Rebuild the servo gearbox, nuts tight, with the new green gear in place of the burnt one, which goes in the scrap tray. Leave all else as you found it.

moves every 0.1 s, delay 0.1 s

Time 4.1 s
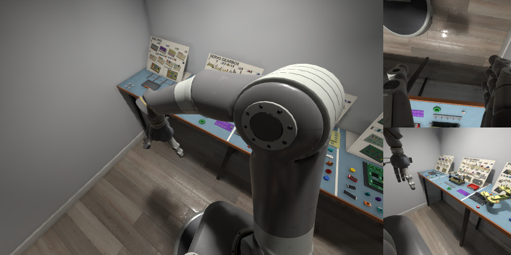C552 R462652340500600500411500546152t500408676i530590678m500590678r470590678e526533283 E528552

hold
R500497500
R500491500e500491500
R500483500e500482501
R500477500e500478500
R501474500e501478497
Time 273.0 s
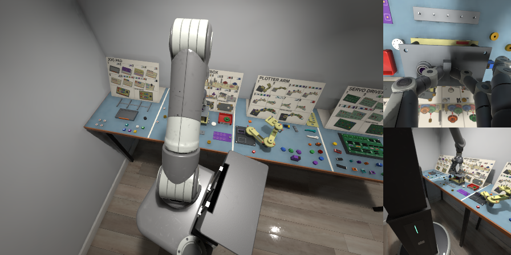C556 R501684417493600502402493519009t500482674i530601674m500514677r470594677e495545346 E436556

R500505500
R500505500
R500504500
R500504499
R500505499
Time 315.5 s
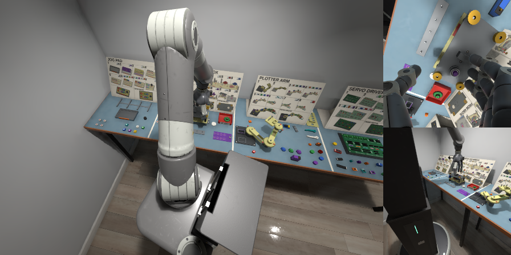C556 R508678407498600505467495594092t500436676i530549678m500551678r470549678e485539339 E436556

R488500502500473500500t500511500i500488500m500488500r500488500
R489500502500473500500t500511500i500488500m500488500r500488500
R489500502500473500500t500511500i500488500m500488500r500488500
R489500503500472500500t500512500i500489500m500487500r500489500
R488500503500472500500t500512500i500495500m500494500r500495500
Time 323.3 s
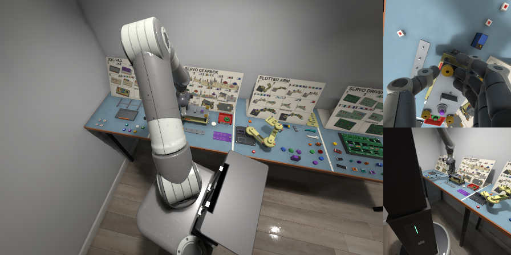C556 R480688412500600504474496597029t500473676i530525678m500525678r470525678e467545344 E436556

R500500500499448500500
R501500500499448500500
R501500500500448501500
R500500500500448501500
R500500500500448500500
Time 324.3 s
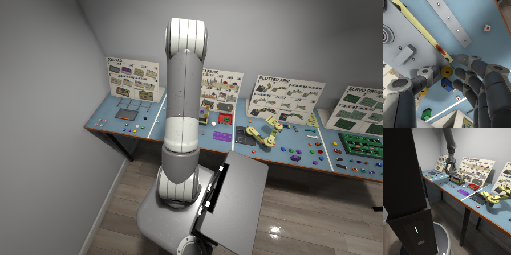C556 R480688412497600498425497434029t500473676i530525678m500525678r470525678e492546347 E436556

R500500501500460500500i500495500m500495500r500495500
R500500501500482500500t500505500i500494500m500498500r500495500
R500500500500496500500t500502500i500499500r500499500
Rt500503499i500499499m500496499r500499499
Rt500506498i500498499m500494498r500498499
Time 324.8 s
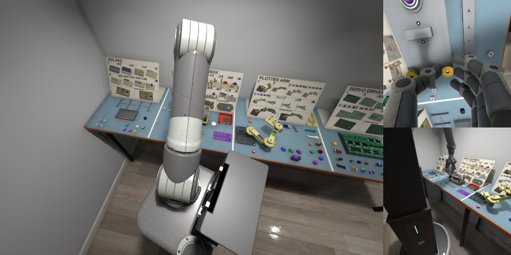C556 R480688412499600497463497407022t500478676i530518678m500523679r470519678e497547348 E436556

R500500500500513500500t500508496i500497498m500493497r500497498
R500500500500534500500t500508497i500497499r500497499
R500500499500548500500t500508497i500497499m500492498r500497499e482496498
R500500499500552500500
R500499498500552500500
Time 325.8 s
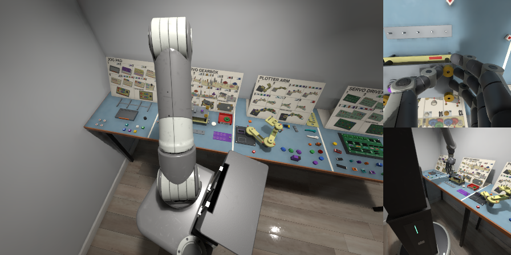C556 R480688412497600501407496537019t500480675i530514676m500523679r470514676e482544345 E436556

R499500499500552500500
R499500499500552500500
R499500500500552500500
R499500500500552499500
R499500500500552499500
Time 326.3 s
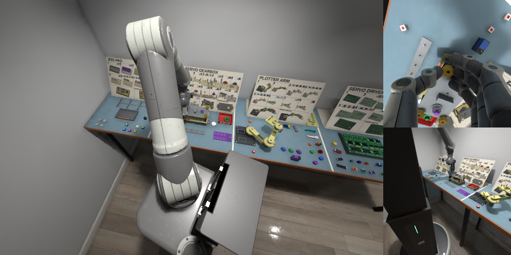C556 R480688411499600504482496598019t500480675i530514676m500523679r470514676e470545344 E436556

R499500500500553500500
R500500500500553500500
R500500500500552500500
R500499501500552500500
R500500501500552500500
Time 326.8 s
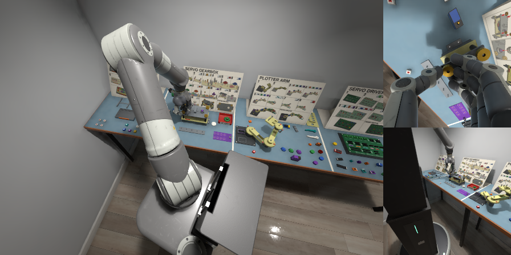C556 R480688411502600503574496567019t500480675i530514676m500523679r470514676e455549343 E436556

R500500500500540500500t500503499m500495499
R501499500500519500500t500501500m500500501
Rt500498500i500502500m500501500r500502500
Rt500497500i500503500m500503500r500503500
Rt500497499i500505500m500504499r500505500
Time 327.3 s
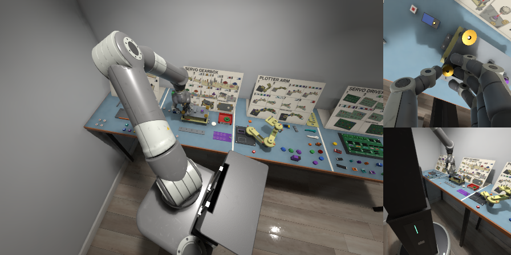C556 R480688412503600501596497526022t500478676i530515676m500523679r470515676e446554343 E436556

Rt500497499
Rm500501500
Rt500498500i500504501r500504501
R499500500500488500500t500498501i500505501m500499500r500505501
R500501500500466500500
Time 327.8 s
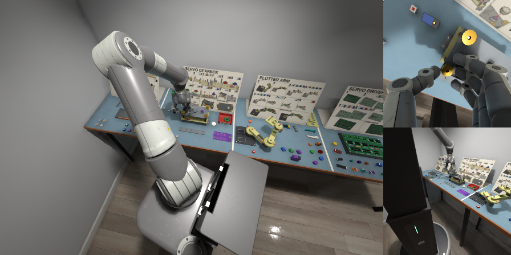C556 R480688412503600501596497529029t500474675i530521677m500526679r470521677e447554343 E436556

R502500499500452500500i500503501r500503501
R502499499500448500500i500502501r500502501
R501499500500448500500
R500500500500448500500
R500500500500448500500
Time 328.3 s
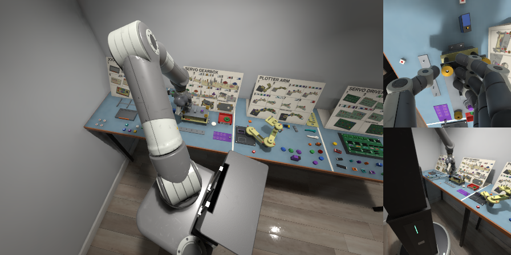C556 R480688412501600503534496594030t500473676i530525678m500526678r470525678e459548343 E436556

R501499500500448500500
R501500499500448500500
R500500500500448500500
R500500500500448500500
R500500501500447500500e520499503
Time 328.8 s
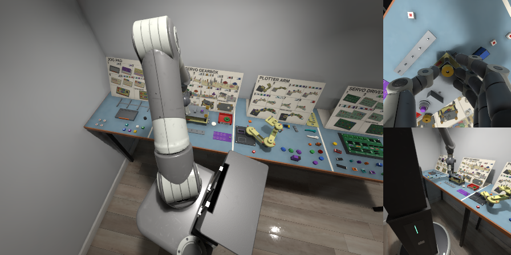C556 R480688412498600503439496579030t500473676i530525678m500526678r470525678e473544344 E436556

R501500501499447500500
R500500500499448500500
R500500500500448500500
R500500500500448500500
R500500500500448500500
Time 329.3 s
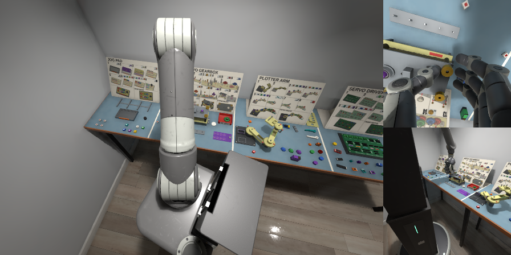C556 R480688412497600500401497489030t500473676i530525678m500526678r470525678e485545346 E436556

R500500501500448500500
R500500500500448500500t500504500i500495500m500494499r500495500
R500500501500448500500
R500499501500460500500t500504500i500495500m500494500
R500500501499482500500t500504500i500495500m500500501r500495500
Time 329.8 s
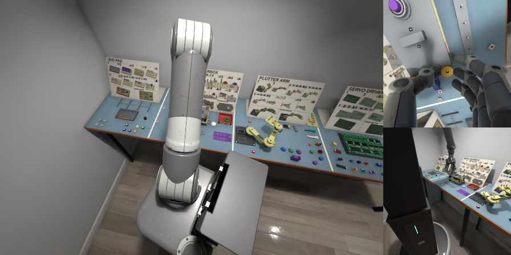C556 R480688412499600497454497411023t500476676i530521678m500522678r470521678e495547347 E436556

Rt500504500m500501500
R500500500500500500500t500501500i500499500m500498499r500501500
Rt500502499i500499499m500495498r500500499
Rt500505498i500498499m500493498r500498499
R500500500500513500500t500508497i500497499m500492498r500496499
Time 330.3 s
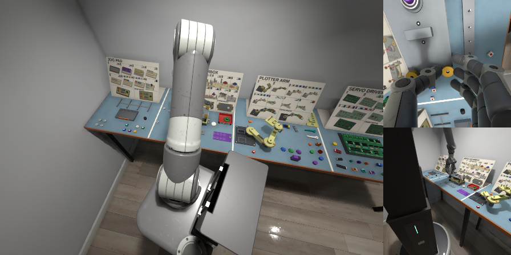C556 R480688412499600497463497407021t500478676i530517678m500523678r470518677e496547348 E436556

R500500499500534500500m500493498
R501500499500548500500t500508497i500497499m500492498
R500500499500552500500r500498499
R500500499500552500500
R500500499500552500500r500499500
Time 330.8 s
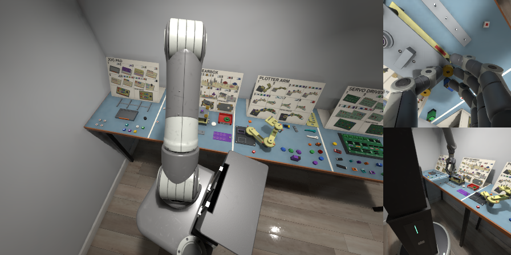C556 R480688412497600498409497458020t500480675i530514676m500522678r470514676e491546347 E436556

R500499498500553500500
R500500498500553500500t500507498m500491498
R499500499500552500500
R499500499500552500500
R499500499500552499500e473500497
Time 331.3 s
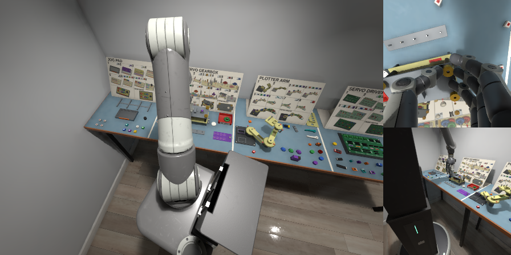C556 R480688411497600502416496555019t500480675i530513676m500523679r470514677e481545345 E436556

R499500499500552499500
R499500500500552500500
R499500500500552500500
R499500500500552500500
R499500500500552500500
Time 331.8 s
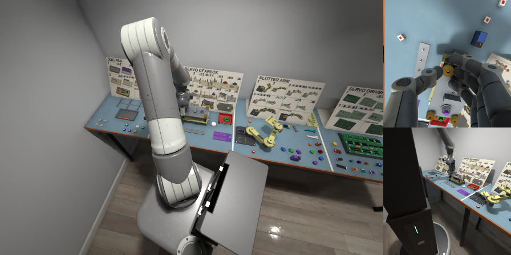C556 R480688411500600503502497600019t500480675i530513676m500523679r470514677e467546344 E436556

R500500500500553500500
R500500501500553499500t500507498i500499500m500490497r500499500
R500500501500552499500
R500500500500552500500
R500501500500540500500t500504499m500495499
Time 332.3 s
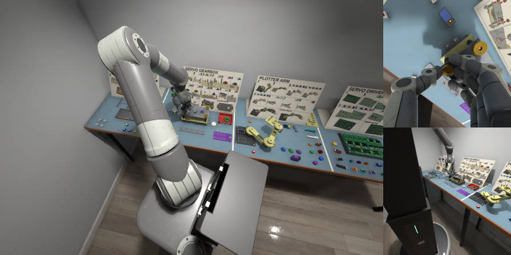C556 R480688412503600502586497551019t500480675i530513676m500522679r470513677e452551343 E436556

R500501500500518500500t500500499i500501500m500499500r500501500
R501500500500504500500t500498500i500502500m500502500r500502500
Rt500497500i500504500m500503500r500504500
Rt500497500i500505500m500504500r500505500
Rt500495500i500508501r500508501
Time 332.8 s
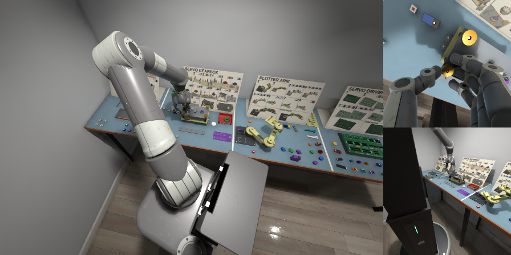C556 R480688412503600501596497527024t500477676i530515676m500525679r470516677e447554343 E436556

Rt500495500i500508501m500501499r500508501
Rt500497500i500507501m500499499
Rr500504501
hold
R500500499500488500500
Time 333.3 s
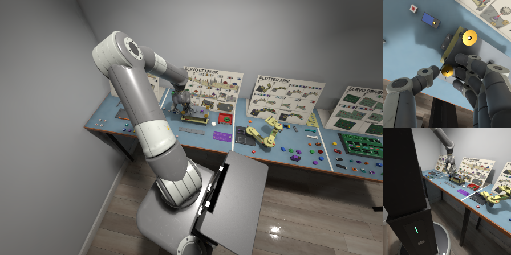C556 R480688412503600501596497527030t500473676i530524677m500526678r470524678e447554343 E436556

R501500499500467500500
R502499500500452500500i500501501
R501499500500448500500
R500500500500448500500
R500500499500448500500
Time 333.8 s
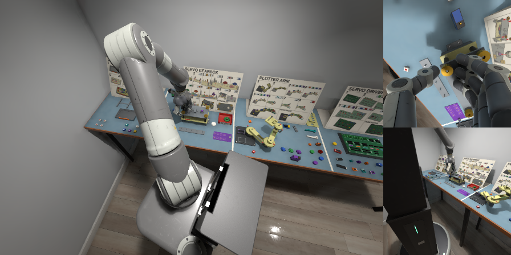C556 R480688412502600503553497585030t500473676i530525678m500526678r470525678e456549344 E436556

R501500500500448500500
R501499500500448500500
R500499500500448500500
R500499500500448500500
R501500500500447500500e522499502
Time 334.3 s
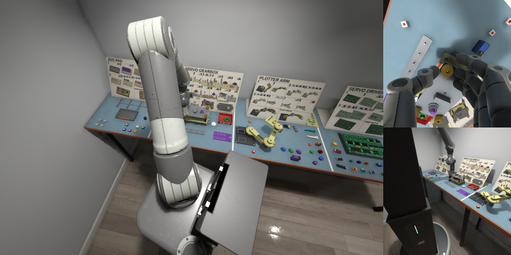C556 R480688412499600504456496590030t500473676i530525678m500526678r470525678e471545344 E436556

R501500501499448501500
R500500501499448500500
R500500500500448500500
R500500500500448500500
R500500500500448500500
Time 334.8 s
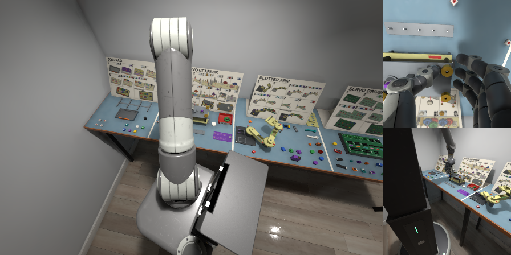C556 R480688412497600500401497510030t500473676i530525678m500526678r470525678e483545346 E436556

R500500500500448500500
R500500500500448500500
R500500500500448500500t500505500i500494500m500494500r500495500
R500500501500448500500
R500500502500460500500i500494500m500494500r500495500
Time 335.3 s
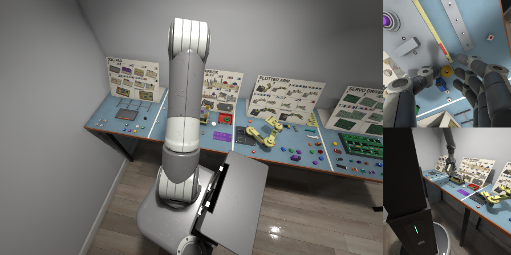C556 R480688412498600498439497421026t500474676i530523678m500523678r470523678e493546347 E436556

R500500501500482500500t500505500i500495500m500499500r500495500
R500500500500496500500t500501500i500499500m500497499r500499500
R500500500t500504499i500498499m500495498r500499499
Rt500507497i500497498m500493497r500498498
R500500500500512500500t500508496i500496498m500492497r500497498
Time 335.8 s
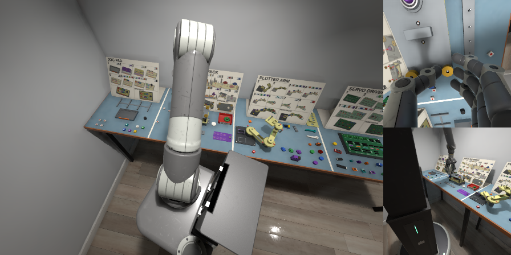C556 R480688412499600497462497407021t500478676i530518678m500522679r470518678e496547348 E436556

R501500500500534500500t500509497i500496499m500491498r500496499
R501500499500548500500
R500500499500552500500t500507498
R500500498500553500500m500490497
R500500498500553500500
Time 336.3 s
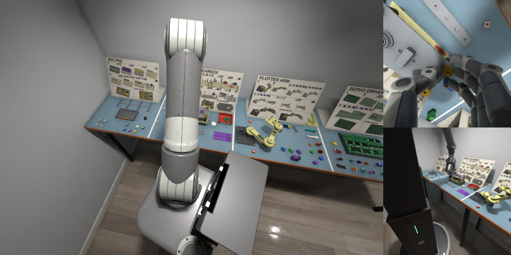C556 R480688412497600499409497458019t500480675i530513677m500522679r470514676e491546347 E436556

R500500499500552500500
R500500499500552500500
R500500499500552500500
R500500499500552500500e475499497
R499500499500553500500
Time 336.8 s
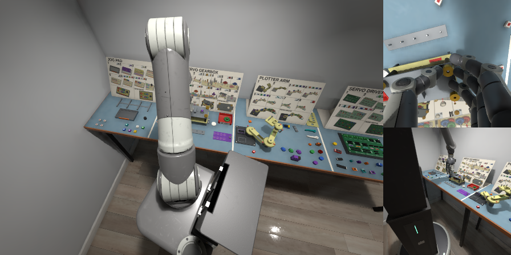C556 R480688412497600502416497554019t500480675i530513677m500522679r470514676e481544345 E436556

R499500499500552500500
R499500499500552500500
R499500500500552500500
R499500500500552499500
R499500500500552499500
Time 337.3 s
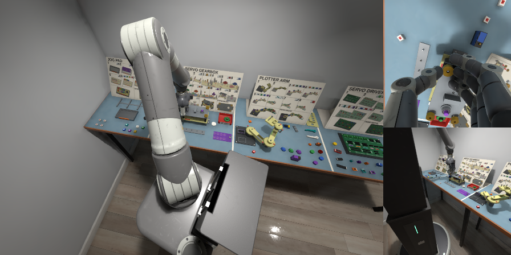C556 R480688411500600503502497600019t500480675i530513677m500522679r470514676e467546344 E436556

R499501500500552500500
R500500500500552500500
R500500500500552500500
R500501501500552500500
R500500500500541500500t500503499m500495498
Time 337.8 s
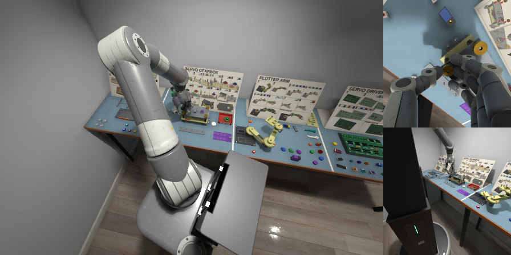C556 R480688411503600502586497551019t500480675i530513677m500522679r470514676e452551343 E436556

R500500500500519499500t500501500m500500501
Rt500498500i500502500m500501500r500502500
Rt500497500i500503500m500503500r500503500
Rt500496500i500505500m500504499r500505500
Rt500495500i500508501r500507501
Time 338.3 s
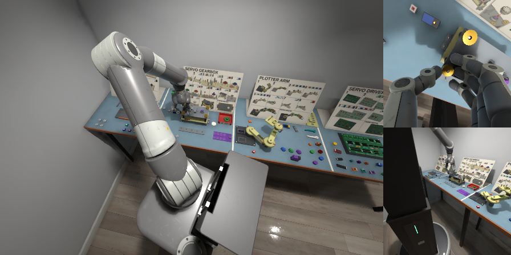C556 R479688412504600501596496526024t500477675i530515677m500524679r470516676e446554343 E436556

Rt500495500i500508501m500501499r500507501
Rt500497500i500507501r500506501
R500500500500488500500m500499500r500504501
R501500500500466500500m500499500
R502500500500452500500
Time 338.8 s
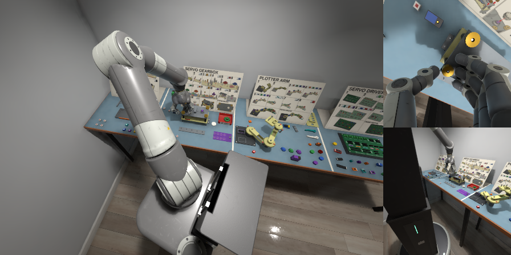C556 R480688412504600501591496541030t500473675i530524678m500526678r470524677e447553343 E436556

R502499499500448500500
R500499499500448500500
R500499500500448500500
R501500500499448500500
R501500500499448501500
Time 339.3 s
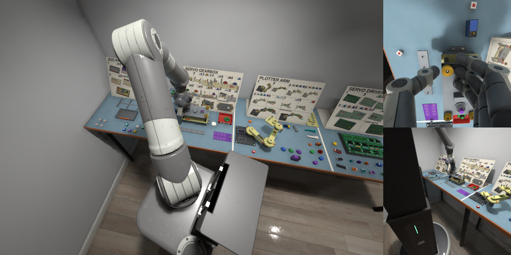C556 R480688412501600504515496599030t500473675i530525678m500526678r470525678e462547344 E436556

R500500500500448501500
R500499500500448500500
R500499500500448500500
R500500501500448500500
R501500500500448500500
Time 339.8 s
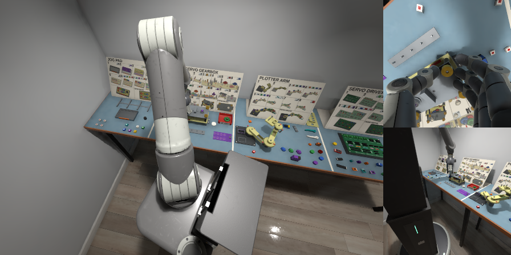C556 R480688412498600503424497565030t500473675i530525678m500526678r470525678e476544345 E436556

R501500500500448500500
R500500500500448500500
R500500500499448500500
R500500501499448500500
R500500501500448500500
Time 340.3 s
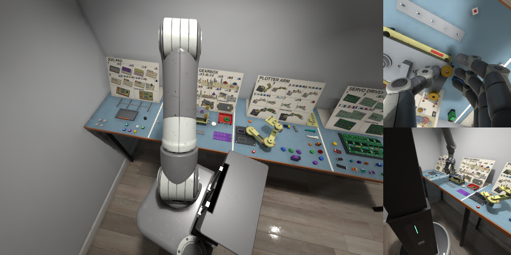C556 R480688412497600499405497470030t500473675i530525678m500526678r470525678e488545346 E436556

R500500500500448500500t500504501i500496501m500494500r500496501e513503502
R500500501500448500500
R499500501500460500500t500504500i500495500r500495500
R500500501500481500500t500505500i500494500m500499500r500494500
Rt500501499i500499499m500498499r500499499
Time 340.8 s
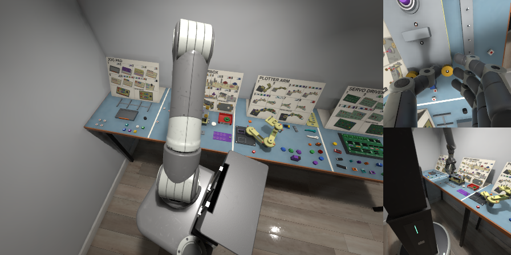C556 R480688412499600497462497408023t500476676i530521678m500522679r470521678e496547348 E436556

Rt500504499i500498499m500496499r500498499
Rt500507498i500498499m500494498r500498499
R501500500500514500500t500510496i500496498m500492497r500495498
R501500499500537500500
R501500498500552500500t500510496i500496499m500490497r500496499
R500500498500556500500t500509497
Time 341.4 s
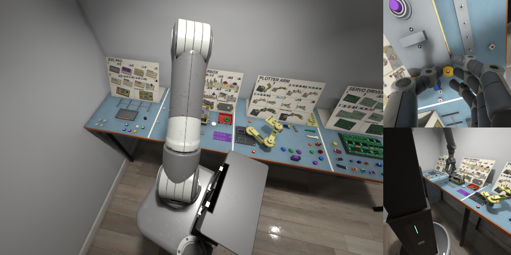C556 R480688412498600497439497421019t500480675i530516676m500522678r470515676e494547347 E436556

R500500498500557500500
R500500498500557500500
R499500498500556500500m500489497
R499500498500556500500
R499500499500556500500
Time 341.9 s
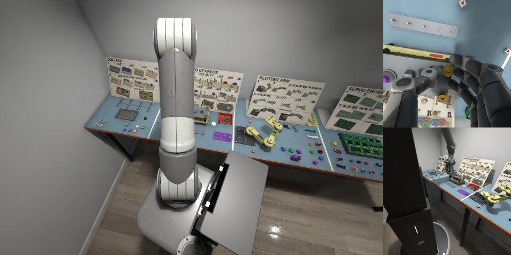C556 R480688412497600501402497517019t500481675i530513676m500523679r470513676e484545346 E436556

R499500499500557500500
R499500499500557500500
R499500499500556500500
R499500500500556500500
R499500500500556499500e467507498
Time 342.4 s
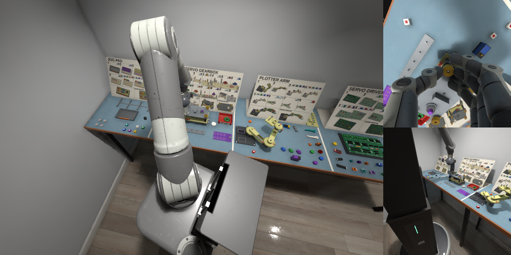C556 R480688411499600503470496595019t500481675i530513676m500523679r470513676e471545344 E436556

R499500500500556499500
R499500501500556500500
R500500501500557500500
R500500501500557500500
R500500501500556499500
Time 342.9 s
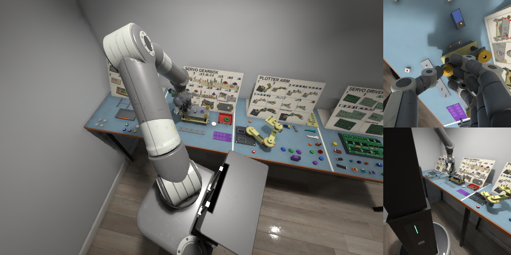C556 R479688411502600502571497570019t500480675i530513676m500523679r470513676e454550343 E436556

R500500501500557499500
R501500501500557500500
R501500501500557500500
R501501501500557500500i500499500m500488496r500499500
R501502501500556500500t500507498
